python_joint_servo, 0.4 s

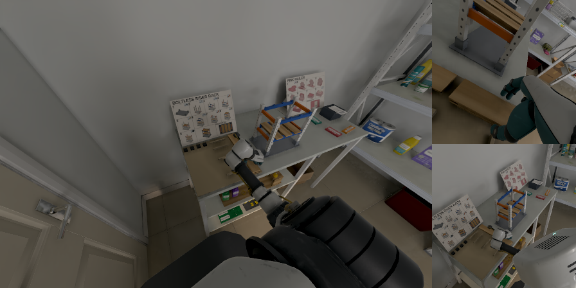R joints 5 24 91 -14 -96 102, 383 -490 50, 13 -3 -99, -22 -98 0, 60, tips 15 10 124, 23 84 125, 7 85 125, -10 41 66, -21 39 60. Torso joints 457. Base. Camera 59 -48 712, 60 -37 -71, -53 -85 0
arm.servo_j([0.080, 0.426, 1.596, -0.236, -1.680, 1.772])
arm.gripper.move(0.060)
arm.move_thumb(0.015, 0.010, 0.124)
arm.move_index(0.023, 0.084, 0.125)
arm.move_middle(0.007, 0.085, 0.125)
arm.move_ring(-0.010, 0.041, 0.066)
arm.move_little(-0.021, 0.039, 0.060)
torso.move(0.457)
base.move(0.000, 0.000, 0.000)

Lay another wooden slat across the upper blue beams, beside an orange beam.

arm.servo_j([0.076, 0.412, 1.554, -0.250, -1.635, 1.785])
arm.gripper.move(0.046)
arm.move_thumb(0.015, 0.017, 0.124)
arm.move_index(0.023, 0.076, 0.125)
arm.move_middle(0.007, 0.077, 0.125)
